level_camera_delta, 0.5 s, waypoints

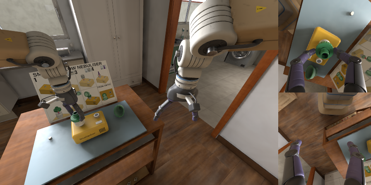R 137 309 270, 0 100 0, -100 0 1, 126, tips 0 -74 146, 0 74 147. L -287 369 334, -1 100 0, -87 -1 50, 46, tips 0 31 146, 0 -31 146. Base. Camera 512, 0 58 82, 100 0 0

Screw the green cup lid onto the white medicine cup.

R500500500 L500502501500628500485t500484496i500521494 B500500500
